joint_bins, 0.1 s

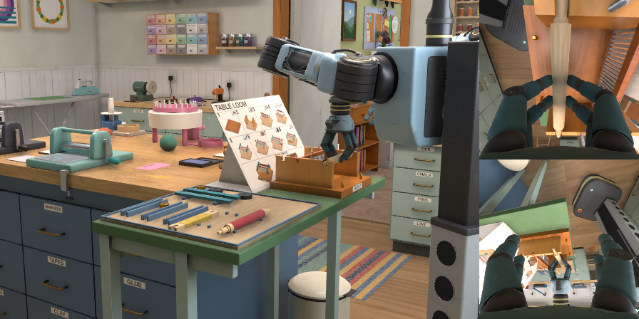R joints -59 135 43 74 -33 77 -9, 521 -262 188, -14 46 -88, -95 -30 0, 112, tips 19 -66 131, 19 66 131, -19 66 131, -19 -66 131. L joints 102 14 -110 95 -80 71 107, 438 -5 101, 1 -2 -100, 87 50 0, 14, tips 19 16 129, 19 -14 130, -19 -15 130, -19 16 130. Torso joints 735. Base. Camera -1028 1111 435, 87 -46 -18, -47 -89 0

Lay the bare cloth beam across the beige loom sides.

128 128 128 128 128 128 128 255 128 128 128 128 128 128 128 128 128 128 128 128 128 128 128 128 128 128 128 3 128 138 132 128 110 137 128 110 137 128 146 137 128 128 128 128
